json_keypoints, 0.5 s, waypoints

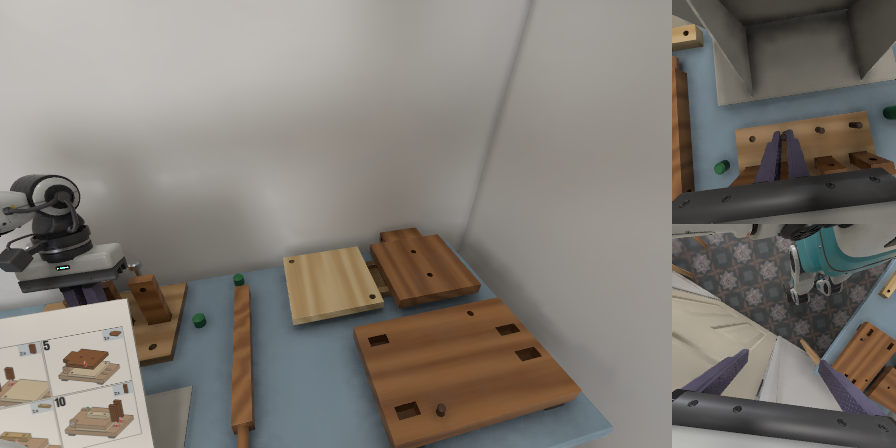R 290 -334 377, 0 0 -100, 42 91 0, 128. L 253 560 62, -19 -17 -97, -66 75 0, 10. Base. Camera 148 41 532, 73 38 -56, 47 -89 0
{"right": {"points": [289.4, -334.2, 497.5, 258.6, -401.6, 377.5, 321.0, -267.4, 377.5]}, "left": {"points": [276.3, 579.9, 177.7, 243.2, 571.0, 61.7, 263.4, 548.1, 61.7]}, "base": [0.0, 0.0, 0.000]}

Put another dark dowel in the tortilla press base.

{"right": {"points": [289.5, -334.3, 497.4, 258.7, -401.7, 377.5, 321.0, -267.5, 377.4]}, "left": {"points": [369.4, 432.2, 213.1, 346.8, 427.5, 94.9, 364.7, 418.0, 93.6]}, "base": [-0.3, 0.0, 0.000]}
